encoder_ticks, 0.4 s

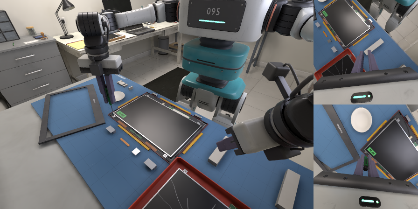R joints 81 39 -74 88 -98 100 19, 514 -213 98, 0 0 -100, -49 87 0, 13. L joints 82 41 -75 69 -69 101 -96, 493 212 119, -30 -40 -87, -80 60 0, 16. Torso joints 359. Base. Camera 793 226 443, -63 -48 -61, -59 80 -2
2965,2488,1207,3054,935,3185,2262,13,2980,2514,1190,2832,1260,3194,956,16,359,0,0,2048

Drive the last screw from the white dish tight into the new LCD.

2948,2484,1219,3053,920,3188,2631,0,2980,2512,1190,2827,1260,3195,955,16,358,0,0,2048
